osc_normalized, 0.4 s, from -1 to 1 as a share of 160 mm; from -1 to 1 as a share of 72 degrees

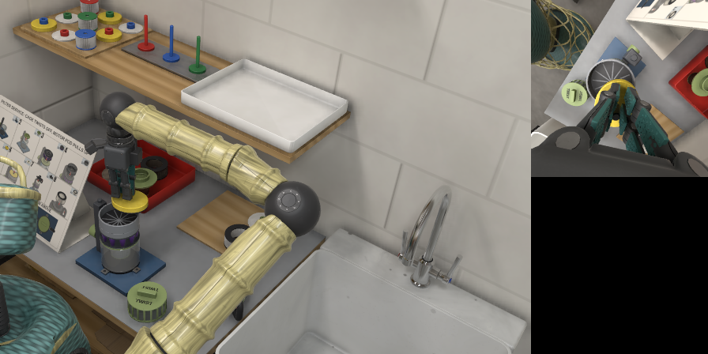R 559 37 243, 0 -1 -100, 99 15 0, 11. Base. Camera -576 -673 1261, 78 23 -58, 35 -93 10

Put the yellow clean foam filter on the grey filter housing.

[-0.119, 0.096, -0.075, 0.000, 0.000, 0.000, 0.82, 0.000, 0.000, 0.000]
